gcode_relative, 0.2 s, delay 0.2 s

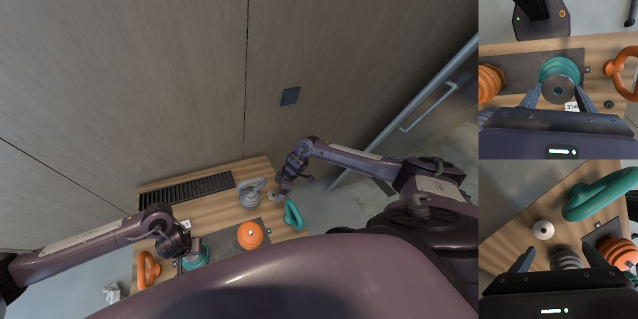R 394 -308 124, -4 19 -98, -87 47 13, 94. L 261 121 138, 0 0 -100, 18 98 0, 66. Base. Camera 126 -25 822, 57 -19 -80, -31 -95 0

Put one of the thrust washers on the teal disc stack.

T1 G91 G1 X5.4 Y-3.4 Z-13.8 A-3.7 B-0.9 C3.1 S94.1
T2 G91 G1 X0.0 Y0.0 Z0.0 A0.0 B0.0 C0.0 S56.5
